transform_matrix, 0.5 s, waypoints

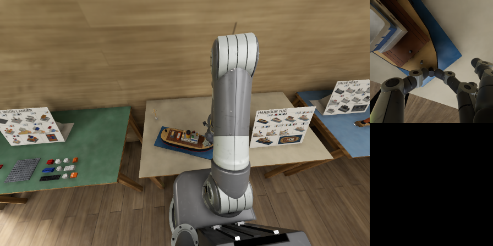R 399 -84 94, 3 -6 -100, 40 -91 6, 11, tips 0 -18 175, 30 94 176, 0 16 177, -30 100 175. Base. Camera 12 148 926, 57 -7 -82, -12 -99 0
matrix: 0.915 0.401 0.030 0.399 0.402 -0.914 -0.057 -0.084 0.004 0.064 -0.998 0.094; gripper: 0.011; thumb: 0.000 -0.018 0.175; index: 0.030 0.094 0.176; middle: 0.000 0.016 0.177; ring: -0.030 0.100 0.175
base: 0.000 0.000 0.000

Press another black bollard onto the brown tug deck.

matrix: 0.916 0.401 0.031 0.399 0.402 -0.914 -0.057 -0.084 0.005 0.064 -0.998 0.086; gripper: 0.000; thumb: 0.000 -0.005 0.169; middle: 0.000 -0.004 0.168; ring: -0.030 0.099 0.175
